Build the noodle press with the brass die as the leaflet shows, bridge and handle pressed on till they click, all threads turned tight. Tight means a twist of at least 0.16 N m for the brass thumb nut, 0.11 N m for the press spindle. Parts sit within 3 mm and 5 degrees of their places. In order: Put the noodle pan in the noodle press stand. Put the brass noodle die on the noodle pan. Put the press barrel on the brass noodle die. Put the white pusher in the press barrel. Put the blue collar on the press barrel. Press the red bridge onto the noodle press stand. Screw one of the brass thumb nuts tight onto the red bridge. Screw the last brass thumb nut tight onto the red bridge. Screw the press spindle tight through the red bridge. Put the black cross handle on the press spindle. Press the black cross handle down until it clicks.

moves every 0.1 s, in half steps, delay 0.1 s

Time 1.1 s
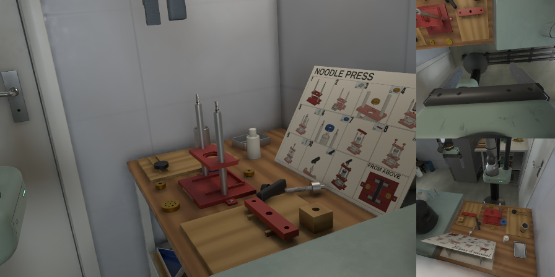C517 R487500374500600500537500407110e398433385

hold
B500501505
B500505518
B500509535
B500513550
B501516560
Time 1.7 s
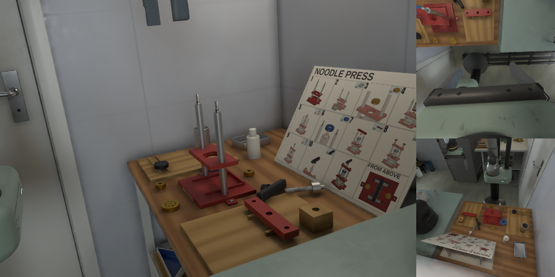C517 R487500385500600500544500410110e397433389

B502517564
B502517563
B503515556
B503511545
B502507530
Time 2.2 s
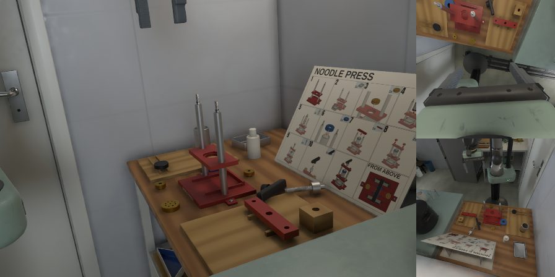C517 R480500420500600500564500423110e392433403

B501503513
hold
hold
hold
hold
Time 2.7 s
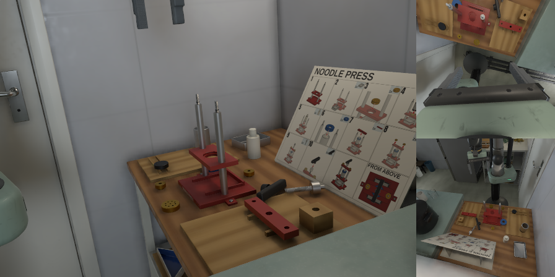C517 R479500425500600500566500425110e391433406

hold
R500506500e500506500
R500520500e500520500
R500534500e500534500
R500546500e500540500
R500552500e502540501
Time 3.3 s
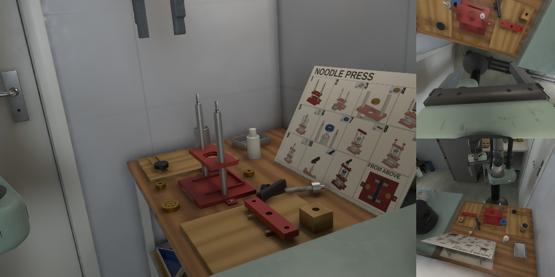C517 R479506425500600500566500425110e391437406

R500546500e500540500
R500538500e500540500
R500536500e500540500
R500540500e500540500
R500540500e500540500
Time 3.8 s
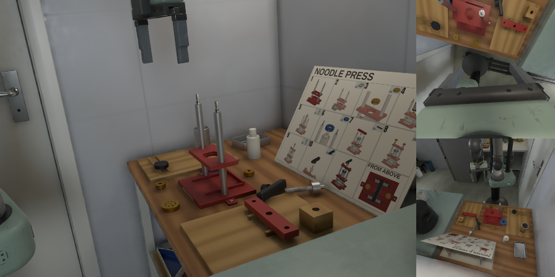C517 R479519425500600500566500425110e391448406

R500538500e500540500
R500538500e500540500
R500536500e500540500
R500526500e498538499
Re498522499
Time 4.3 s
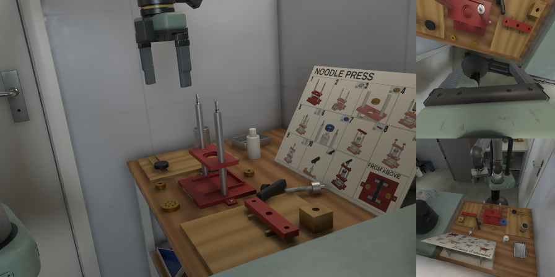C517 R479529425500600500566500425110e391460406

hold
hold
hold
hold
R506510527501502498500
R513520557501504496500
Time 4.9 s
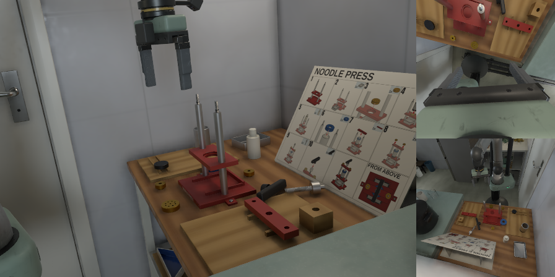C517 R479530425500600500566500425110e391462406

R520530587501504496500
R522534604504506495500
R526542612504506495500
R529546609504508495500
R535554604504508493500
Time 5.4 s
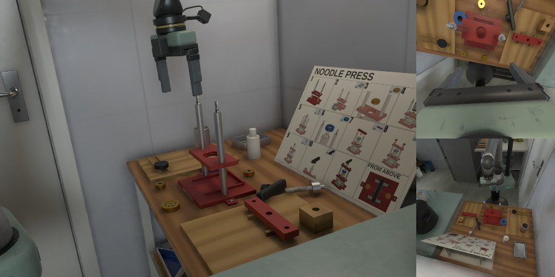C517 R484538449504600502563499422110e400465412

R539560599504506493500
R543566594504506493500
R546570591504506493500
R545566587505506491500
R543562580504506493500
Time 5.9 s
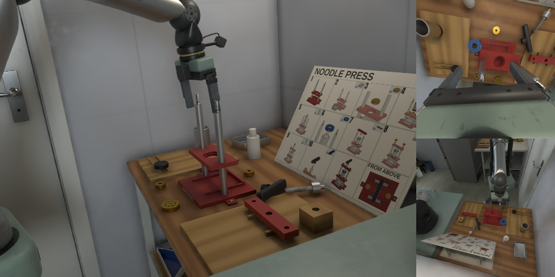C517 R494555476509599504557498418110e416473426

R534548562504504495500
R525534540504504495500
R511514518
hold
R500500500
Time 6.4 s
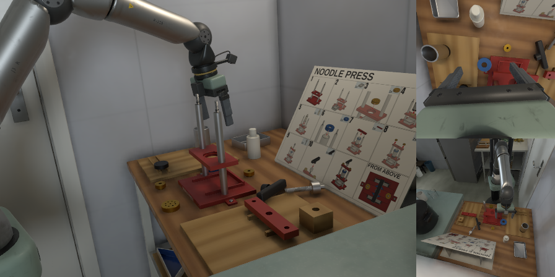C517 R502566491514599507554498416110e424482436

hold
hold
hold
R506512525
R513526555501502498500
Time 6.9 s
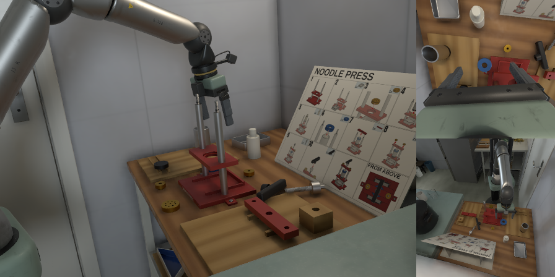C517 R502566492514599507554498416110e424482435

R520542585503506497500
R524546601504508493500
R527552610504506493500
R529554609504506493500
R536556600504506493500
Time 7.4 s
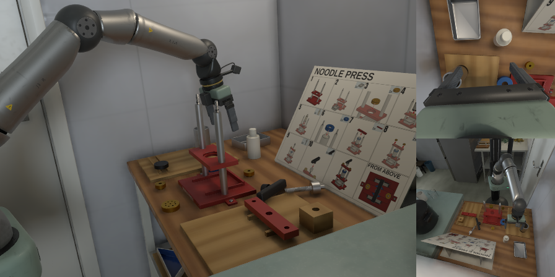C517 R508579517518598509549499413110e431497451

R540554589506506494500
R540544564
R534530537503502497500
R520514517
R507504504501502498500
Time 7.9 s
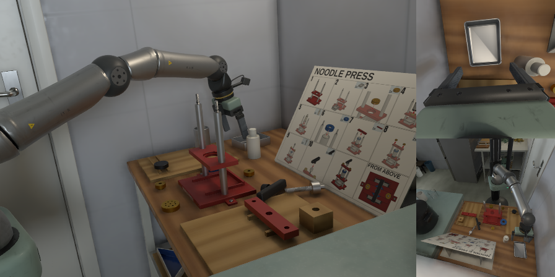C517 R517590535522597511545500411110e439525465

hold
hold
hold
hold
R506520502
R511542506
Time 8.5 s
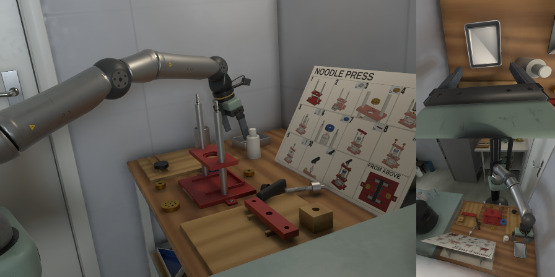C517 R518591535523597511545500411110e440527466

R513548506500498500500
R509536503
R506520502
hold
hold
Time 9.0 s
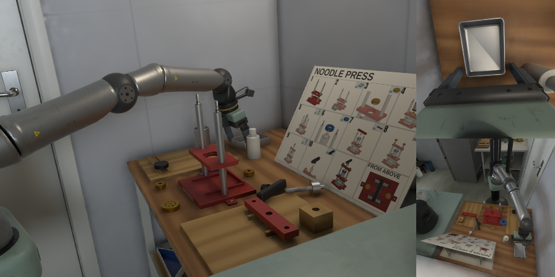C517 R520600537523597511545500411110e442536467

R500498500501500498460
R500500500500500500460
R498500499500500500460
R500502500500500500490
R498500499500500500490
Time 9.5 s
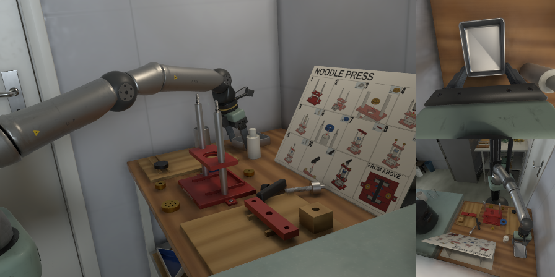C517 R520600537523596512546500411085e442535467

R500500500500500500490
hold
hold
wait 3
R493478502
R485452501
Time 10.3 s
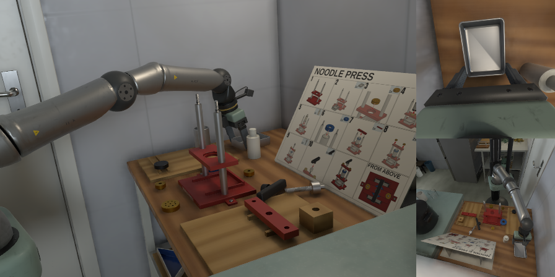C517 R520600537523597512546500411085e442535467

R470426488500502500500
R457414471
R440412457502502501500
R428424445500504500500
R416440434
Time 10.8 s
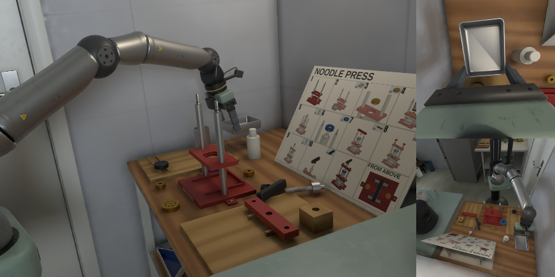C517 R510581531523596512544500410085e433509461

R409456430499504502500
R407474425499504502500
R405486424499504502500
R404496422
R406502421497502501500
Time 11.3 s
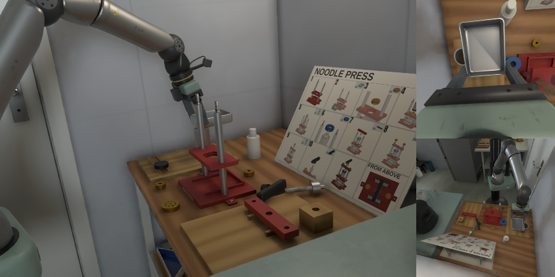C517 R486570511524596512541501409085e413480444

R406504422
R406506422
R407508419500502500500
R414512415
R440524407497502501500
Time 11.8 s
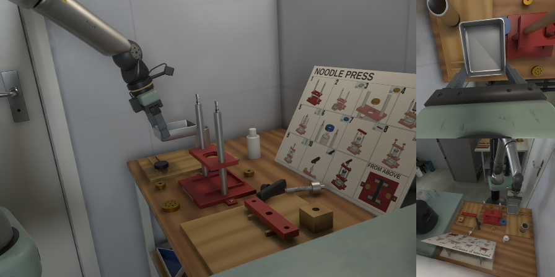C517 R460571489524596511540500408085e394466426

R468540399497504501500
R505552401
R532558403
R545562408
R543558415500502500500
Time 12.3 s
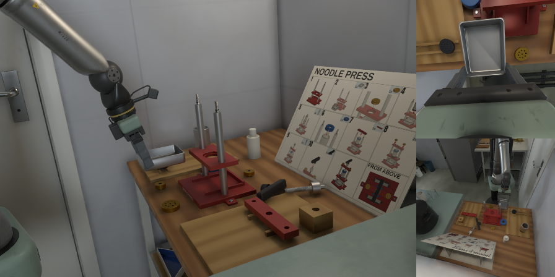C517 R455583462524597510538500408085e390463416

R534544435
R523526457
R511512478
hold
R500500500
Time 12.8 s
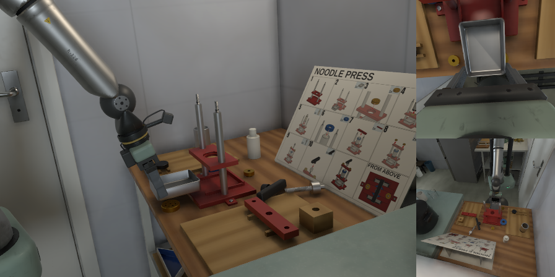C517 R463594446524597510537500407085e399465417

hold
hold
R516502508
R533504515
R548508520
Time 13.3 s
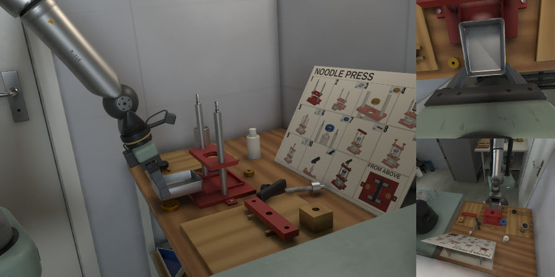C517 R465594447524597510537500407085e400466418

R556510523
R561510525
R561506525
R553504519
R541502516
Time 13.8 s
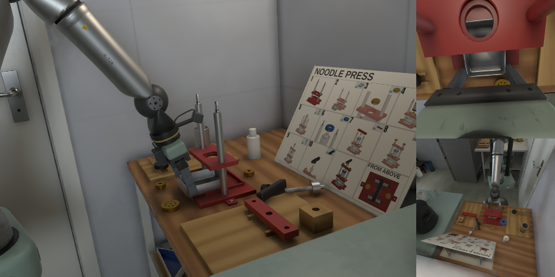C517 R481597454523597510537500407085e412471424

R530500512
R520500509
R511500504
hold
hold
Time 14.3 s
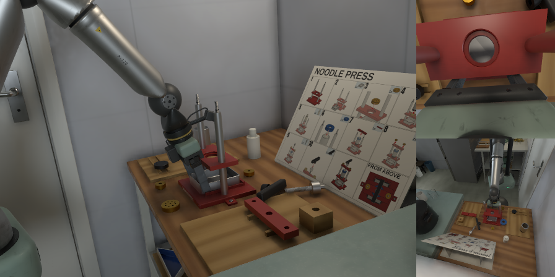C517 R487597456524597510537500407085e417474426

hold
R500500500500500500524
hold
hold
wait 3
R494480498
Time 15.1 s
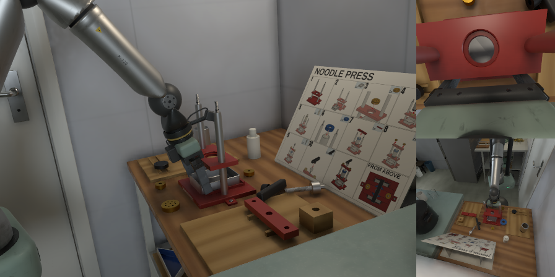C517 R487597456524597510537500407109e417474426

R485462493497496501500
R467468472491478508500
R453486451486460516500
R443498437484448522500
R439506436484444524461
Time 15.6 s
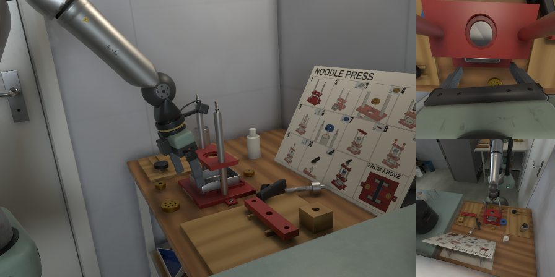C517 R481591450517598507552497415109e411470420

R452508448487456519500
R469504467491470514500
R484502484
R496502494499496504500
R500500500
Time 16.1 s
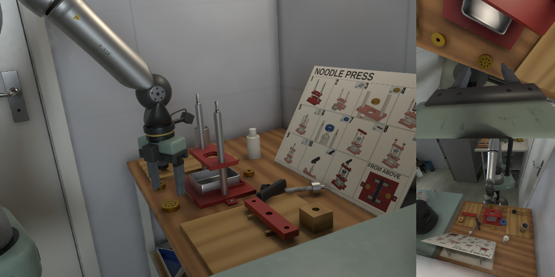C517 R470592438501600500579500438070e410469415

hold
hold
hold
R502522501
R501544503
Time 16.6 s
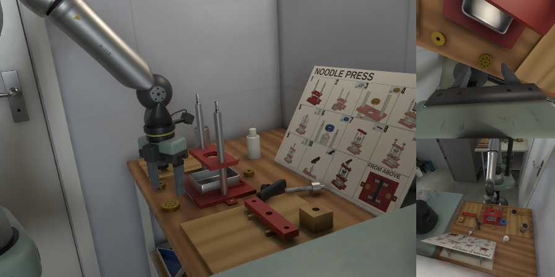C517 R470592438500600500579500439070e411469415

R501548503
R500536500
R500520500
hold
hold
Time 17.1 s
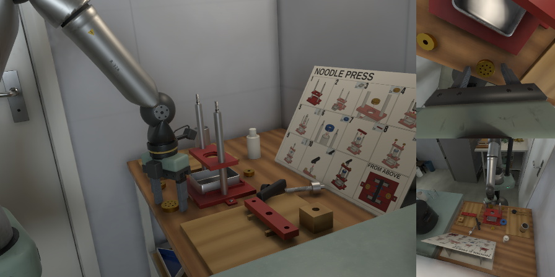C517 R470602439500600500579500439070e418472417

R500500500501500498460
R500500500501500498460
R500500500500500500460
R500500500499500502490
R500500500500500500490
R500500500500500500490
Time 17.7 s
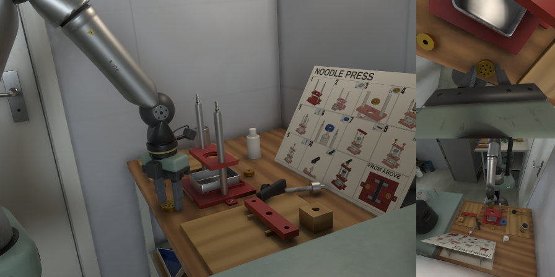C517 R470602439500600500579500439043e418472417

hold
hold
hold
hold
R501478503
R504452506
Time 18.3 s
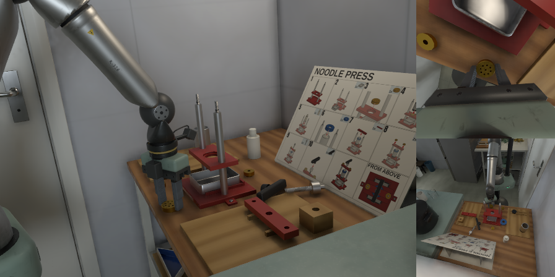C517 R470601439500600500579500439043e418472417

R516432522500494500500
R533420540500488500500
R542410552500486500500
R544406557500486500500
R548408558500484500500
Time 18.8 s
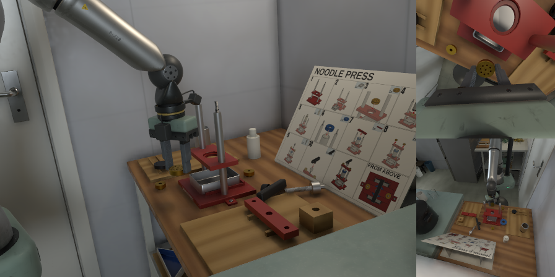C517 R477580448500600500584500446043e411469416

R553414556500482500500
R559434545500480500500
R563462531500478500500
R554514516500480500500
R537556504501484498500
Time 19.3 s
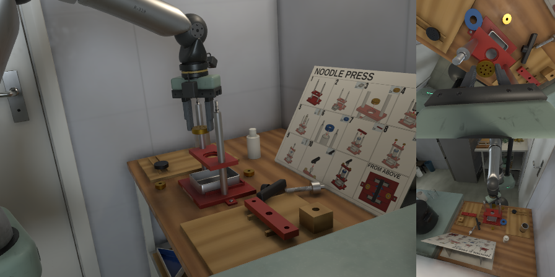C517 R493563460500600500593500462043e417472420

R520564498501490498500
R508548496
R501526496500498500500
hold
hold
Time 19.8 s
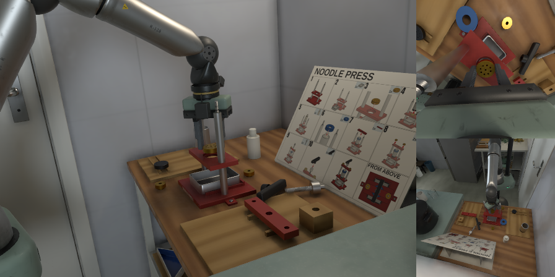C517 R497576460500600499595500469043e425477422

hold
hold
R501508503
R501516504
R499518504
R500514500
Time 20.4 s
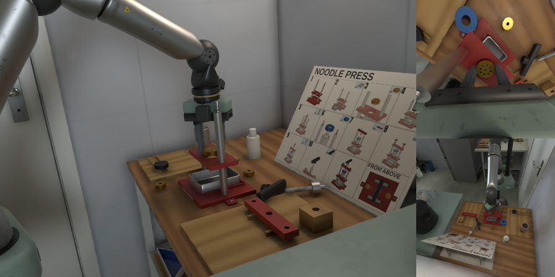C517 R497578461500600500595500469043e425478423

R500508500
hold
hold
R500500500
R500500500500500500524
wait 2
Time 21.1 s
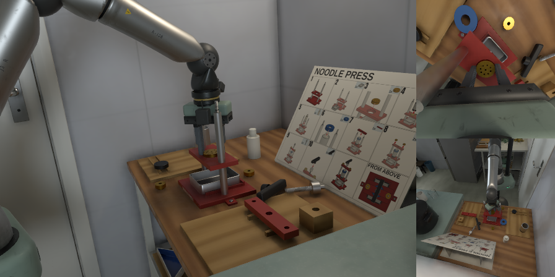C517 R497579461500600500595500469052e426478423

hold
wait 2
R499470502
R496436505
R487406513
R482394528
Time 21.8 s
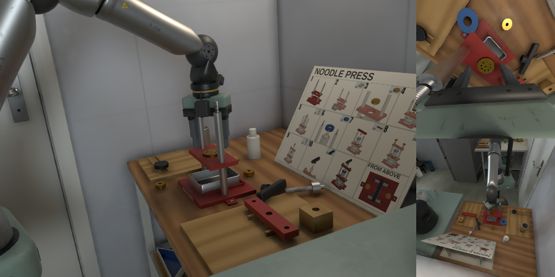C517 R496572461500600500595500469067e423477422

R480416554
R485458584500500500511
R491506604
R494536614
R495550618
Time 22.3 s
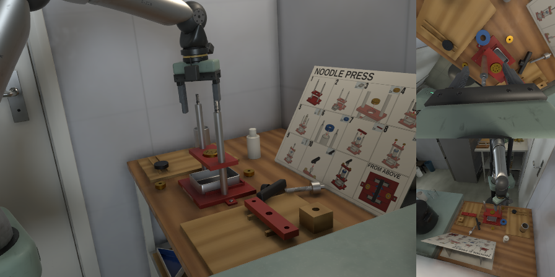C517 R492556479500600500595500469078e420476428

R493550618
R493548616
R493548616
R493548616
R494544608
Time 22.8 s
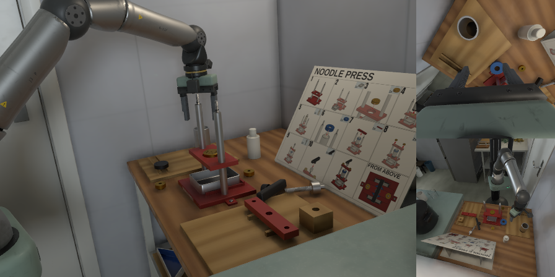C517 R490569511500600499595500469078e429492448

R494534582
R497522554
R499510527
R499504508
hold
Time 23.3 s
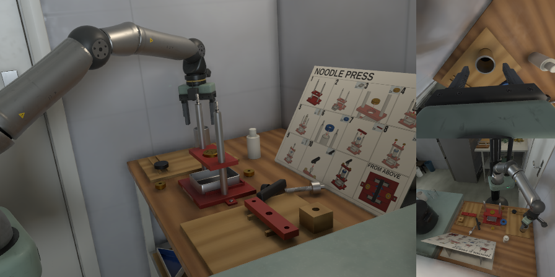C517 R488578531500600499595500469078e432508461

hold
hold
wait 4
R503500499
hold
R500500500
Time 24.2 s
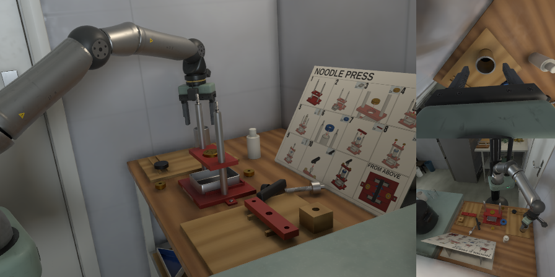C517 R488578531500600500595500469078e432508461

hold
R500512500
R501534498
R501546498
R500542500
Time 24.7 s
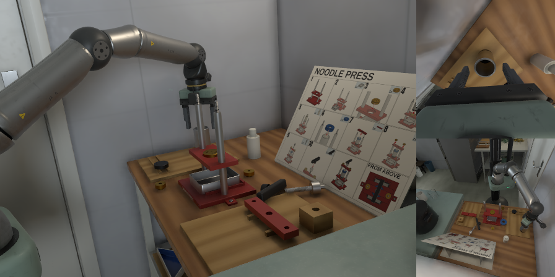C517 R488582531500600500595500469078e432508461

R500530500
hold
hold
hold
R500500500500498500460
